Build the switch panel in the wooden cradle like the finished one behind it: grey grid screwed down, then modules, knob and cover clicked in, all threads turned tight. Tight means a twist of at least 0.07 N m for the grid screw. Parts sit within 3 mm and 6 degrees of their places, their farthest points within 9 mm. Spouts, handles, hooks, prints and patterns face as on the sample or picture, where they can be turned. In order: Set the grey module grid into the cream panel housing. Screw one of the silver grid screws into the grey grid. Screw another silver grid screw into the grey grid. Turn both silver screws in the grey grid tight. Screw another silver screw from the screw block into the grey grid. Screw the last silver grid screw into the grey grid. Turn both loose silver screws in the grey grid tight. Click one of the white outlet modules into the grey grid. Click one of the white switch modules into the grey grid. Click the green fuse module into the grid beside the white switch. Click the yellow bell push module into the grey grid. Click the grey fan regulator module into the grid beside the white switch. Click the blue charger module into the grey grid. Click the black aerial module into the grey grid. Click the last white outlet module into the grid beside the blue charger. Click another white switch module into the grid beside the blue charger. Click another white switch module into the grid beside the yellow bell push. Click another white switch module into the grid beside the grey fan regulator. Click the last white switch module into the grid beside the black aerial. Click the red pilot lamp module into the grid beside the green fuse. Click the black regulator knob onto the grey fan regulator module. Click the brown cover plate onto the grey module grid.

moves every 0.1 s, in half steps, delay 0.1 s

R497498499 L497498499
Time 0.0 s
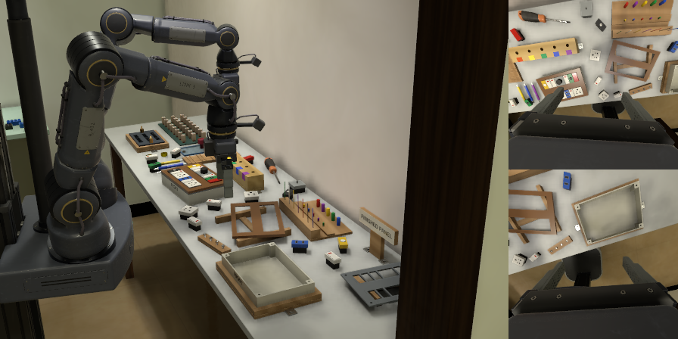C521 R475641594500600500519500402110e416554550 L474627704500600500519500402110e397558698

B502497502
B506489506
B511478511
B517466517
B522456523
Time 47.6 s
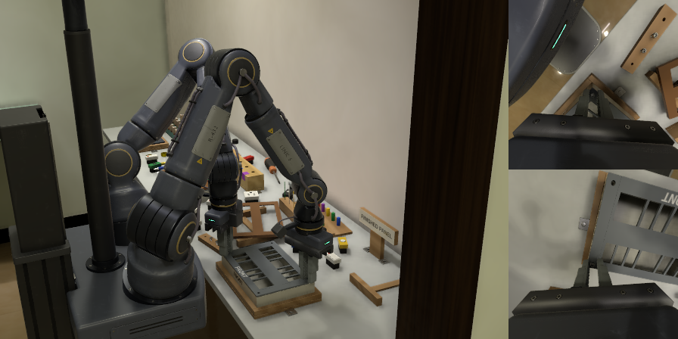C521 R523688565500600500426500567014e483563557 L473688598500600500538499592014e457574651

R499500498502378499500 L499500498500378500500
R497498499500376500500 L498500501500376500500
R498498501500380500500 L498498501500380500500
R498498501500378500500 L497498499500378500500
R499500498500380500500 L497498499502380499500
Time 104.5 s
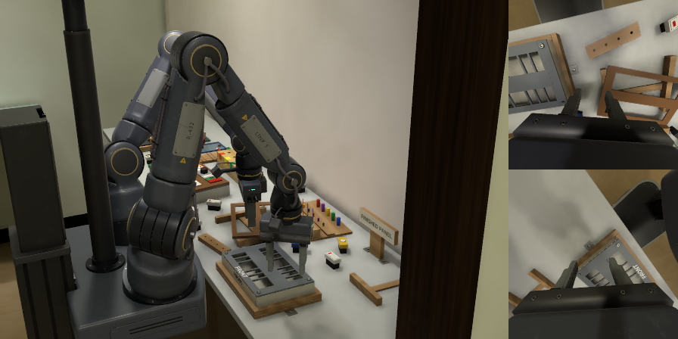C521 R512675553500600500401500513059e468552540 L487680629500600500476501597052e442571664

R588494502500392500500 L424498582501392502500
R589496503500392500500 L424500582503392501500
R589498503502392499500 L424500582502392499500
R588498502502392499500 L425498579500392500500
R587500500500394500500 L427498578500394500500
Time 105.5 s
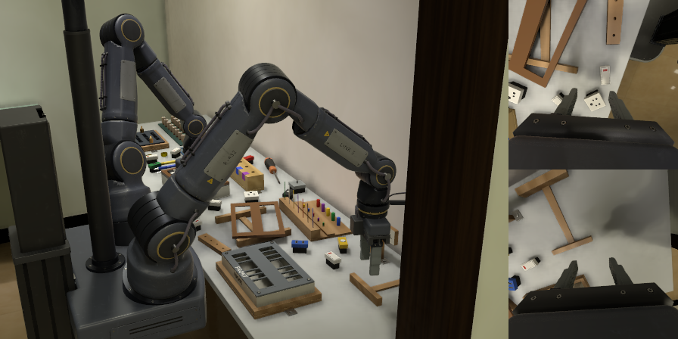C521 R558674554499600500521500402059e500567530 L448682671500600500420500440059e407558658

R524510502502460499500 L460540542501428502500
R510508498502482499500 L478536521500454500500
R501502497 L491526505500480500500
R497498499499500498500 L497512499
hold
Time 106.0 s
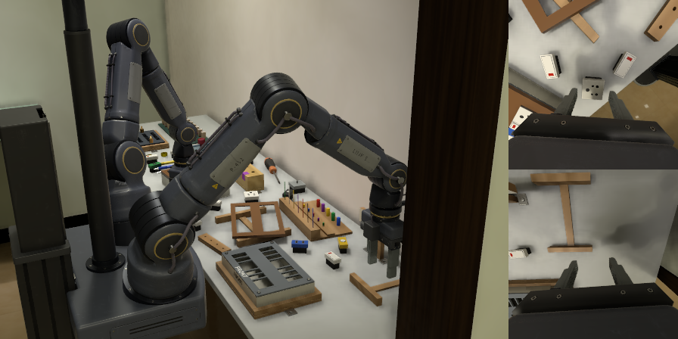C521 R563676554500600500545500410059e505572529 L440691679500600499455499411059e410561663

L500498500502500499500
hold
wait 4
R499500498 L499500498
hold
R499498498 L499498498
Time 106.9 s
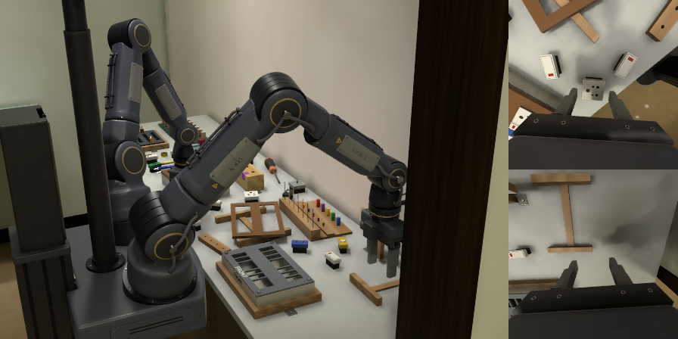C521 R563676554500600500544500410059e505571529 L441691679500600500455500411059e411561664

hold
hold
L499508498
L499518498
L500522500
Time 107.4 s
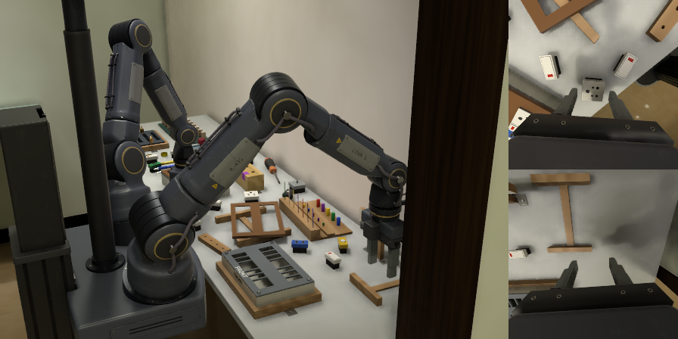C521 R563676554500600500544500410059e505571529 L441692679500600500455500411059e411561664

L500518500
L500512500
L497508499
hold
hold
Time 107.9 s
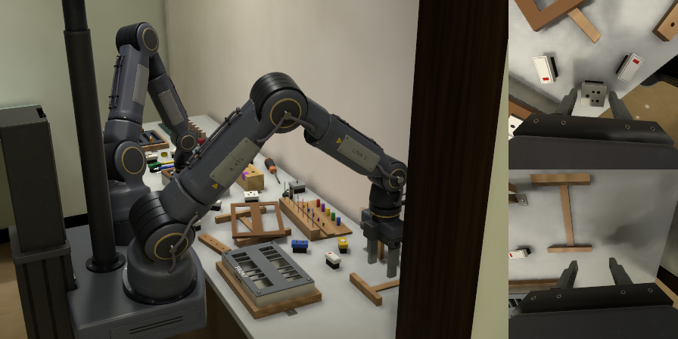C521 R563676554500600500544500410059e505571529 L441696679500600500455500411059e415564667

hold
L500498500500500500460
L500498500500500500460
L499500498500500500460
hold
L497498499500500500460
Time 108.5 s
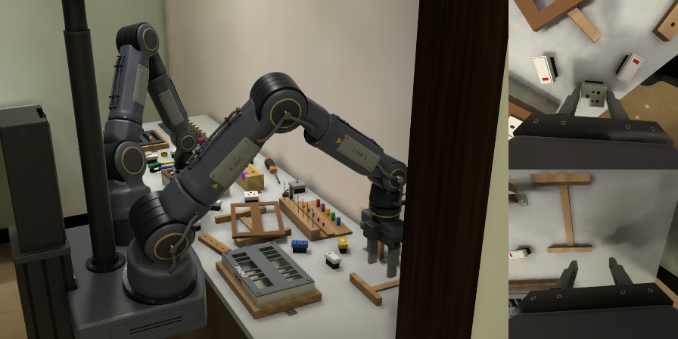C521 R563676554500600500544500410059e505571529 L441696679500600500455500411044e415564667

L498498501500500500490
L500498500500500500490
L499500498500500500490
hold
hold
hold
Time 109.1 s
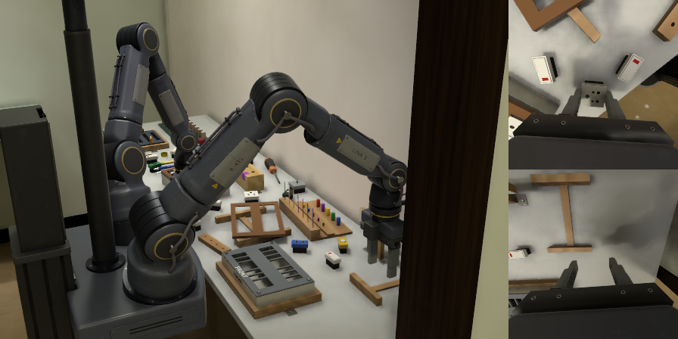C521 R563676554500600500544500410059e505571529 L441696679500600500455500411043e415564667

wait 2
L500484500
L499466498500502500500
L503440486500506500500
L510422471500510500500
L527420441500516500500
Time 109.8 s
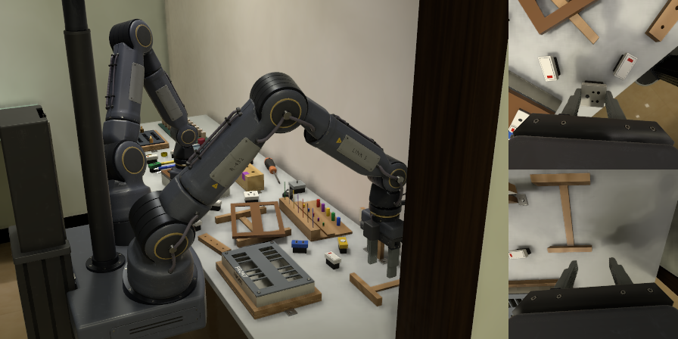C521 R563676554500600500544500410059e505571529 L441690678500600500454500411043e410560663

L540432413500518500500
L548450395500518500500
L552464387500518500500
L552478382498518501500
L552488382497518499500
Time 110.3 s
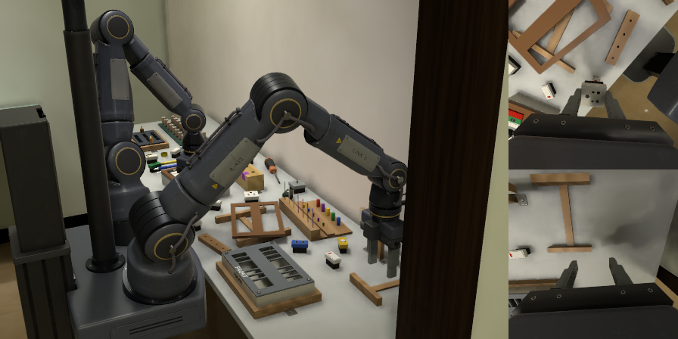C521 R563676554500600500544500410059e505571529 L452673656500600501441501420043e403554651

L554494380497518499500
L552498382497518499500
L556498379497518499500
L556500379500518500500e603516490
L556500379500518500500e607520478
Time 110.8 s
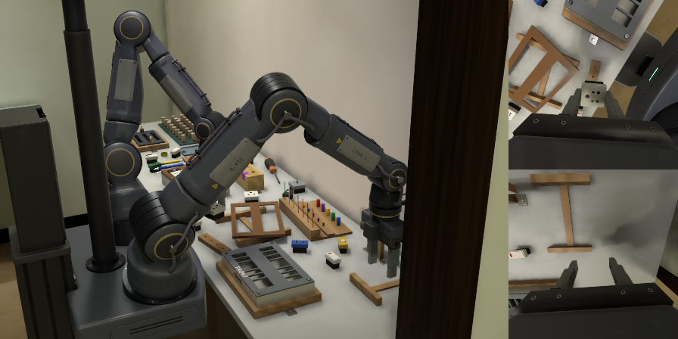C521 R563676554500600500544500410059e505571529 L466672626500600500428500430043e419555651

L556502379497518499500e603520462
L556500379497520499500e596522449
L554500382497518499500
L553500384499518498500
L553500384500518500500
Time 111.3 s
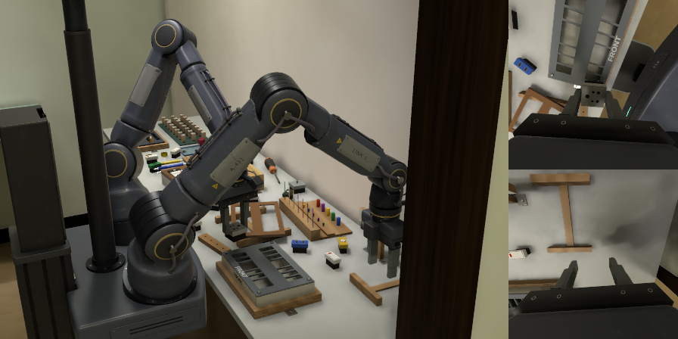C521 R564676554500600500544500410059e505571529 L481672595500600500418500443043e445561640

L553502384500518500500
L550506388497518499500
L539518409497516499500
L528528436499512498500
L515532467
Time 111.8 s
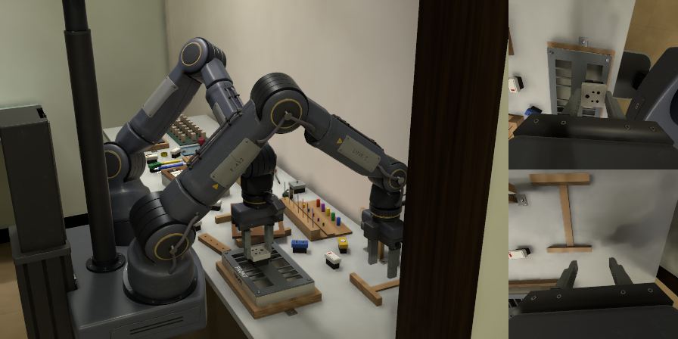C521 R564676554500600500544500410059e505571529 L495674566499600500410499457043e463570622

L505526490
L498514501
hold
hold
hold
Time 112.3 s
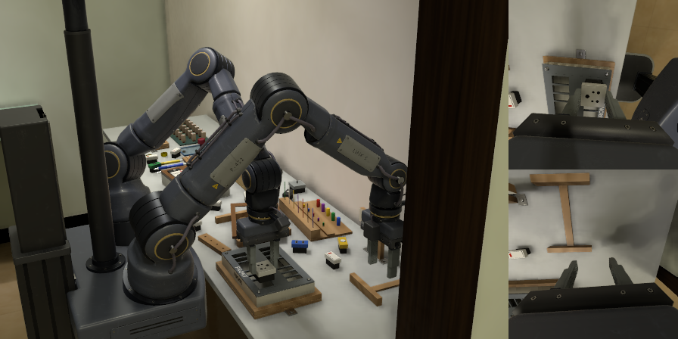C521 R564676554500600500544500410059e505571529 L497679561500600500409500460043e467574617

hold
hold
L497498503
hold
L499500503
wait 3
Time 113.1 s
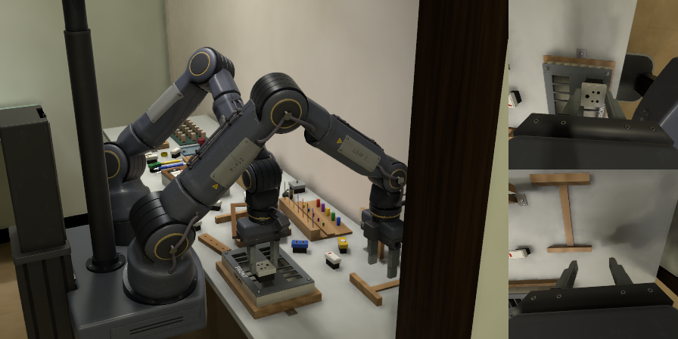C521 R564676554500600500544500410059e505571529 L497679562500600500409500460043e467574617

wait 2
L496502501500502500500
L496506501
L496512501
L496516501
L496518501
L498518501
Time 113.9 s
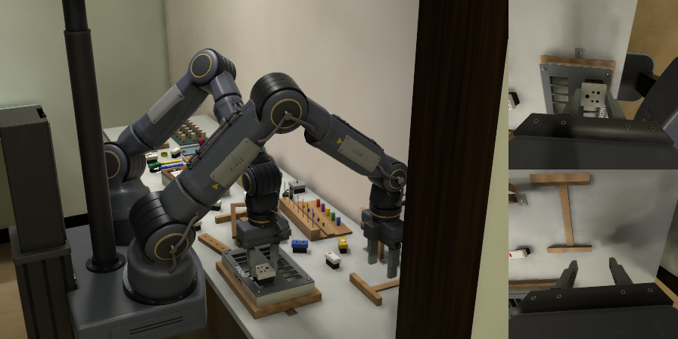C521 R564676554500600500544500410059e505571529 L497682562500600500408500460043e468575617

L498516501
L498514501
hold
L498502501
hold
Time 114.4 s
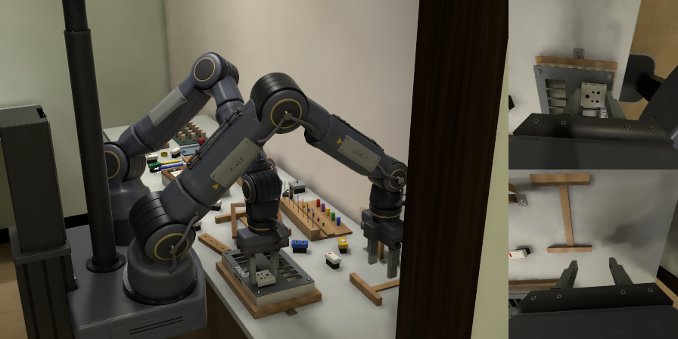C521 R564676554500600500544500410059e505571529 L497686562500600500408500460043e470577615

hold
L496502501
L496506501500500500511
hold
hold
hold
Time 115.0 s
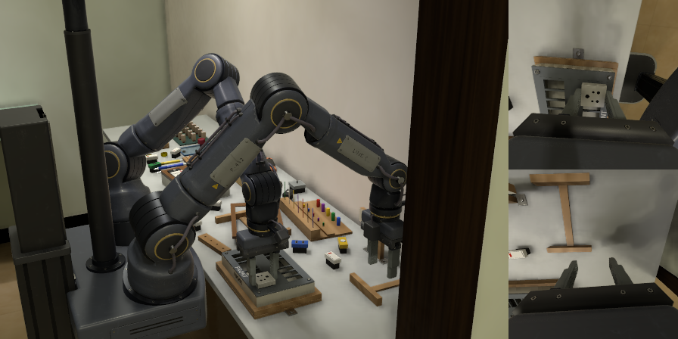C521 R564676554500600500544500410059e505571529 L497687562500600500408500460043e470577615

hold
hold
hold
L498492501
L498484501
L498480501
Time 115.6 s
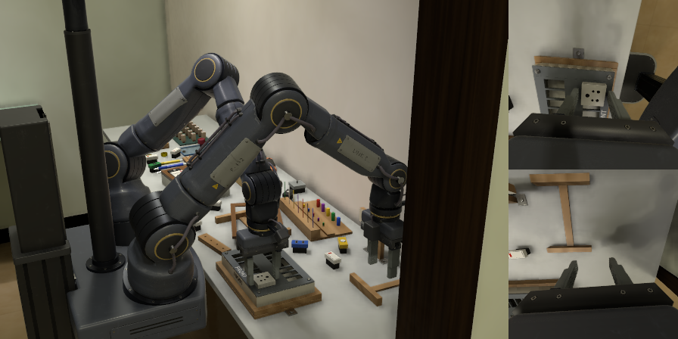C521 R564676554500600500544500410059e505571529 L497686562500600500408500460054e470577615

L498482501500500500470
L498486501
L498492501
hold
hold
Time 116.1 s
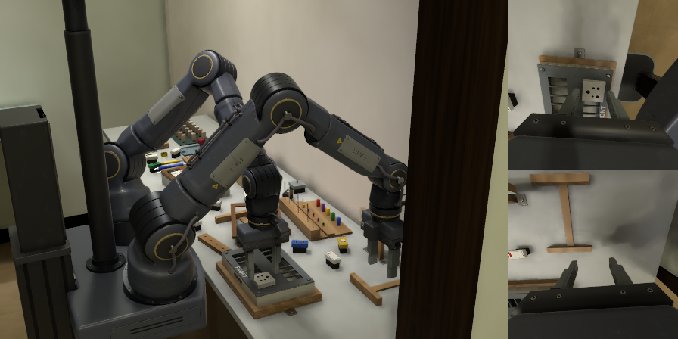C521 R564676554500600500544500410059e505571529 L497683562500600500408500460044e468576616

L498498501500500500484
hold
L496500501
L496504501
L498510501
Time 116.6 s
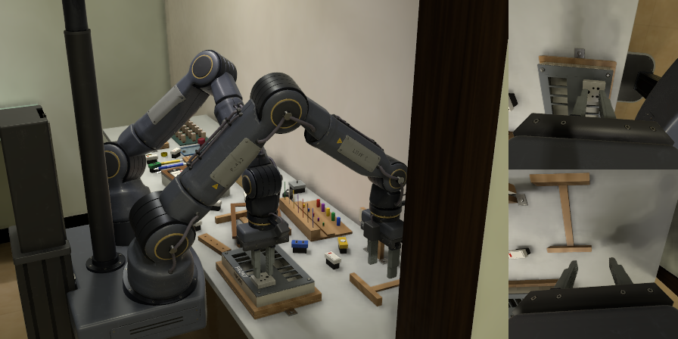C521 R564676554500600500544500410059e505571529 L497683562500600500408500460020e468576616

L498512501
L498510501
L498506501
L498506501
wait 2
L498510501
L496514501
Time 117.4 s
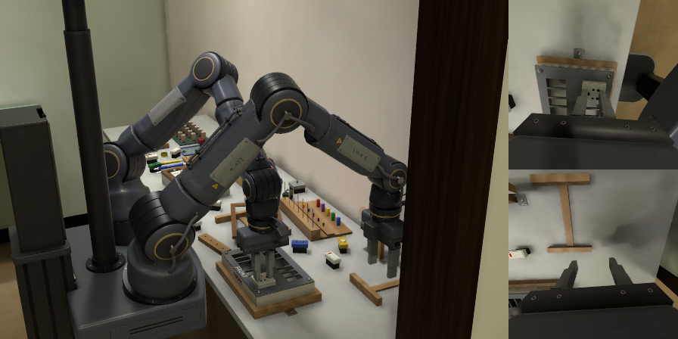C521 R564676554500600500544500410059e505571529 L497685562500600500408500460020e469577615

L497518503
L496522501
L496524501500500500500
L496528501
hold
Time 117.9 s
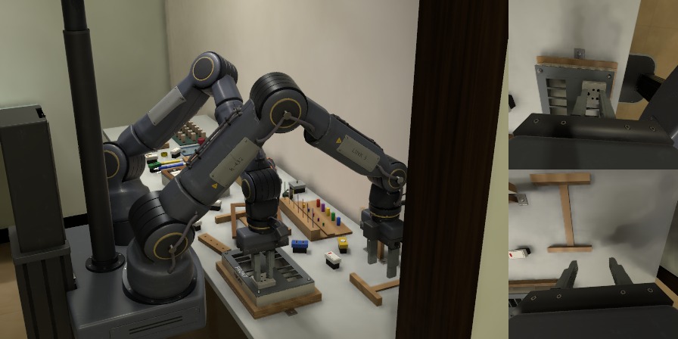C521 R563676554500600500544500410059e505571529 L497685562500600500408500460020e469577615

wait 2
L496514501
L496500501
R495490508 L497486503
R488482519 L495472508e492490518
R477482547 L482468537500498500500
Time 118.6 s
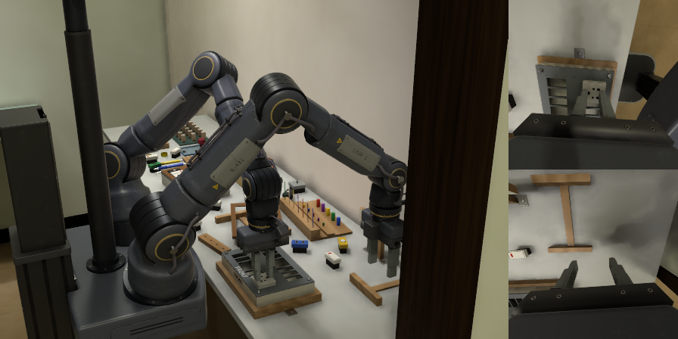C521 R563675555500600500544500410059e504571529 L497684562500600500408500460020e469576616

R465490573 L466476570500496500539
R456498600 L454486600
R452504607 L451494614503498501500
R449510610 L446500620503496501500
R449518610 L444500621503496501500
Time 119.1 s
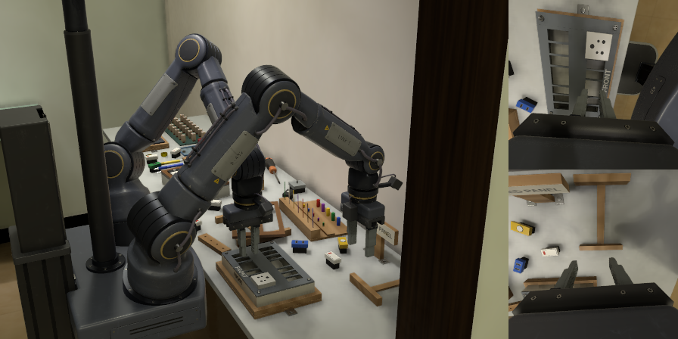C521 R553675577500600500545500410059e501570539 L487679585499600501409500458028e459568631

R453530605 L446500620503496501500
R457542597 L445500623503496501500
R468552569 L444500621503496501500
R478556544 L443498623503496501500
R490546519 L444498621503496501500
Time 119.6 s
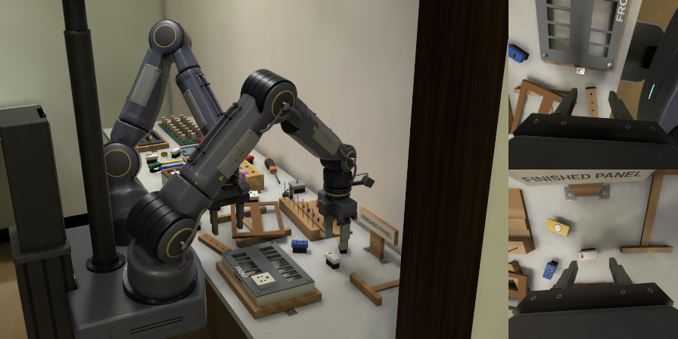C521 R543685601500600500544499410059e501575556 L473680616499600502411500455059e440561648

R496530506 L444500621503496501500
R499514498 L446500618
L446498620503496501500
L448498619503496501500
L449498621503496501500
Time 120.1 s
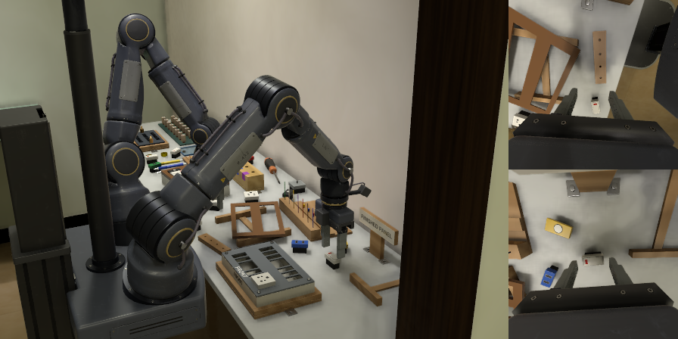C521 R542691602500600500544500410059e503579560 L458680648498600503412500452059e416558657

L448498619503496501500
L448498619503496501500
L448498619503496501500
L446500620
L447500622503496501500
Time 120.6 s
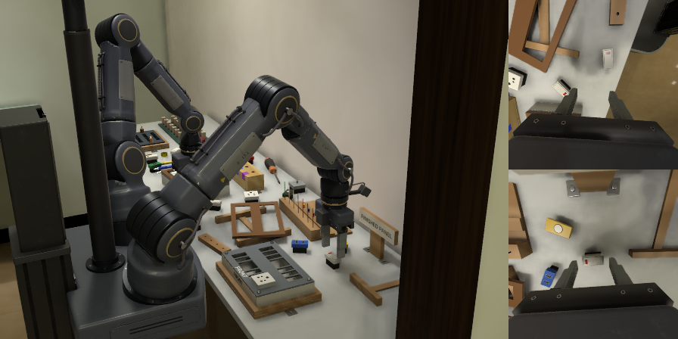C521 R542691602500600500544500410059e503579560 L444680680497600504414500448059e404557657

L448498619
L448498619503498501500
L448498618503496501500
L446498620503496501500
L446498620503496501500e490534548
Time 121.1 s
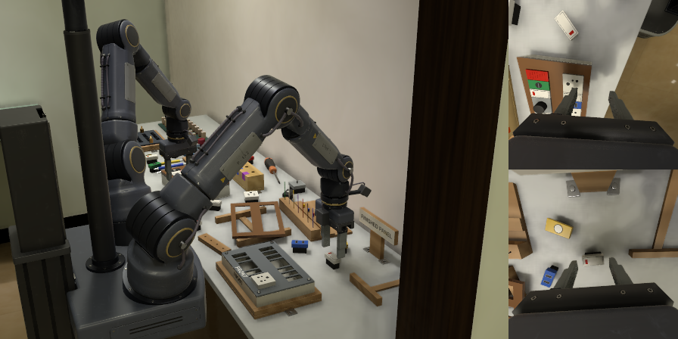C521 R542691602500600500544500410059e503579560 L430680712496600505416499445059e403562665

L448498618
L446500618504496500500
L448498618504496500500
L448498618503496501500
L446500620503496501500
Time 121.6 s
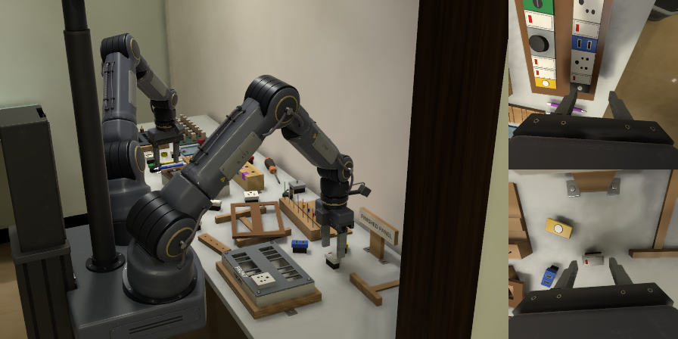C521 R542691602500600500544500410059e503579560 L416680744495600506418500443059e401573678

L449502617503496501500
L451506610
L455514604503498501500
L462526587504496500500
L470538569
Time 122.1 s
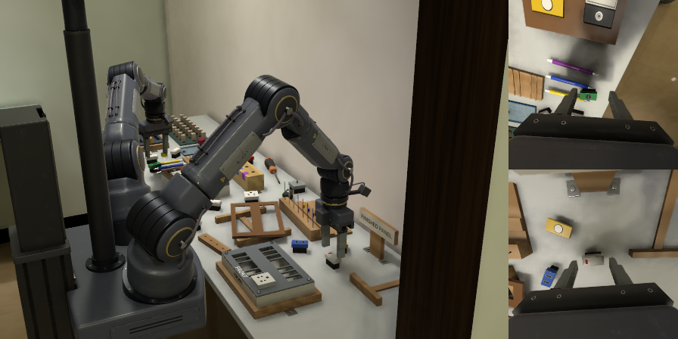C521 R542691602500600500544500410059e503579560 L402683773494600507420499441059e399595694

L481538541503498501500
L494532517
L499516503
hold
hold
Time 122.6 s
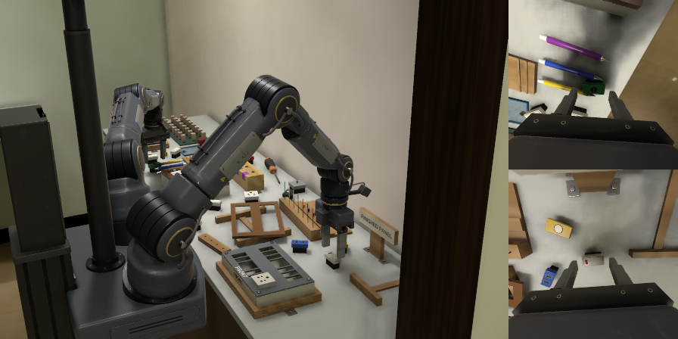C521 R542691602500600500544500410059e503579559 L399691781494600508420500439059e400613700

L499498498
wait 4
L500496496
L500496494
L500496494
hold
